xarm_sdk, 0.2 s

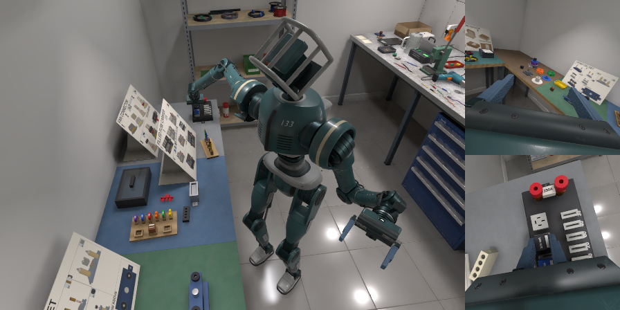R -49 -824 70, -27 -40 -87, -82 57 -1, 27. L 273 486 308, 99 11 -7, 11 -99 5, 110. Base. Camera 799 581 1029, -48 -59 -65, -76 65 -4
right.set_servo_cartesian([-49.5, -824.2, 70.5, -179.3, -29.0, -124.9])
right.set_gripper_position(207)
left.set_servo_cartesian([272.6, 486.1, 307.9, 142.3, -84.9, 44.1])
left.set_gripper_position(850)
base.move(0.0, 0.0, 0.0)

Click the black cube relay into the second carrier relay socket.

right.set_servo_cartesian([-49.4, -827.4, 66.5, -179.5, -28.5, -124.8])
right.set_gripper_position(146)
left.set_servo_cartesian([272.1, 481.8, 310.8, 144.5, -85.1, 41.9])
base.move(0.0, 0.2, 0.0)
